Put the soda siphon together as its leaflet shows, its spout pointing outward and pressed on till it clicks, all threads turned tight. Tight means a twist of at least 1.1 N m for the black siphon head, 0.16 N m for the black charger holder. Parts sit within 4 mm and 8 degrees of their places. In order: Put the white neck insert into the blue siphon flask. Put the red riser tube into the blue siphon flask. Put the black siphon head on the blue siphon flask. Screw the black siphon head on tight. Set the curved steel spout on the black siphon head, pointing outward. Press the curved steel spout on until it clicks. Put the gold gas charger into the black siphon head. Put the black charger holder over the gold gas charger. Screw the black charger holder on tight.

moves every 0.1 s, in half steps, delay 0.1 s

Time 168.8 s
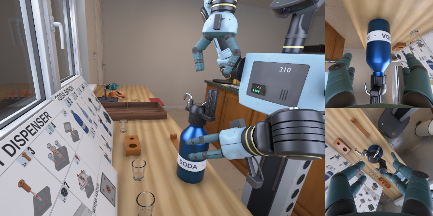C518 R536507368500600500589500455059t519462631i519538631m481538631r481462631e550456444 L538558350470557577407500464112t519566631i519434631m481434631r481566632e627511289

hold
R502498504
hold
R502498504
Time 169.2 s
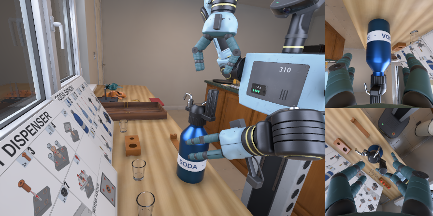C518 R536507369500600500589500455059t519462631i519538631m481538631r481462631e550456444 L538558350470557577407500464112t519566631i519434631m481434631r481566632e627511289

R502498504
hold
hold
hold
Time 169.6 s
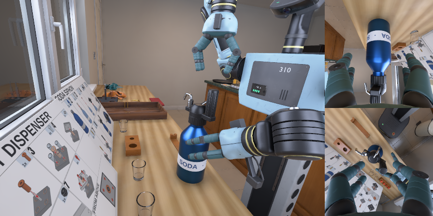C518 R536506369500600500589500455059t519462631i519538631m481538631r481462631e550456444 L538558350470557577407500464112t519566631i519434631m481434631r481566632e627511289

done
